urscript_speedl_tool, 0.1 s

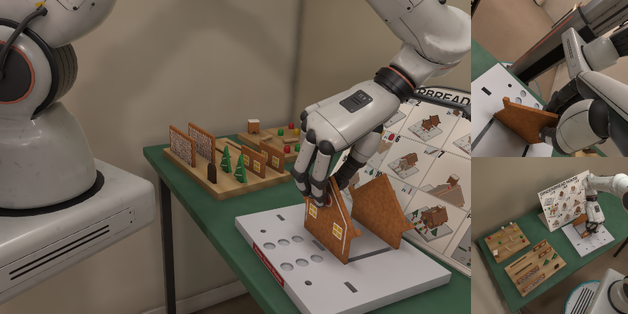R 159 283 555, -12 97 23, -92 -2 -39, 3, tips 21 54 176, 34 78 178, 9 78 178, -14 61 80, -31 60 72. Base. Camera 1181, 1 37 93, 100 -3 0

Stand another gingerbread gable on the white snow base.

speedl(in_tool([0.008, -0.001, 0.020, 0.00, 0.00, 0.00]), a=5)
rq_move(255)
set_thumb([0.000, 0.000, 0.000])
set_index([0.000, 0.000, 0.000])
set_middle([0.000, 0.000, 0.000])
set_ring([0.000, 0.000, 0.000])
set_little([0.000, 0.000, 0.000])
set_base([0.000, 0.000, 0.00])
